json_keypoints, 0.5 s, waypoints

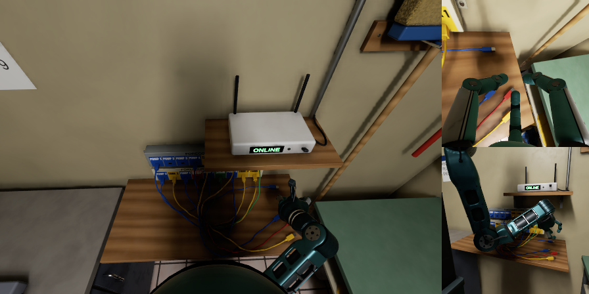R 431 -285 1016, 58 -40 -72, -60 -80 -4, 31, tips 0 -24 152, 21 12 152, -21 12 152. Base. Camera 110 -2 1678, 68 -2 -73, -3 -100 0
{"arm": {"points": [362.3, -237.9, 1101.7, 446.7, -264.8, 1016.8, 416.0, -305.8, 1014.7], "thumb": [0.0, -24.0, 152.3], "index": [20.7, 12.0, 152.4], "middle": [-20.7, 12.0, 152.1]}, "base": [0.0, 0.0, 0.000]}

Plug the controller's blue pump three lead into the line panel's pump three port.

{"arm": {"points": [537.3, -245.0, 1065.3, 582.4, -265.6, 953.1, 536.6, -288.5, 950.6], "thumb": [0.0, -23.8, 152.2], "index": [20.7, 12.2, 152.3], "middle": [-20.7, 12.2, 152.0]}, "base": [0.1, 0.0, 0.000]}
